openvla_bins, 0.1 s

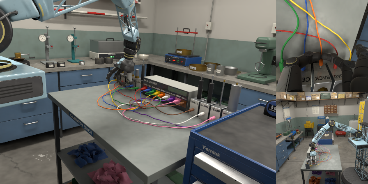R -106 -47 1357, -26 89 36, -66 -44 61, 0, tips 0 -14 158, 30 110 168, 0 8 160, -30 110 168. Base. Camera 1242, 6 -95 -29

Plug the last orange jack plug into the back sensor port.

129 128 129 128 128 128 0 128 128 128 128 128 128 128 128 128 128 128 128 128 128 128
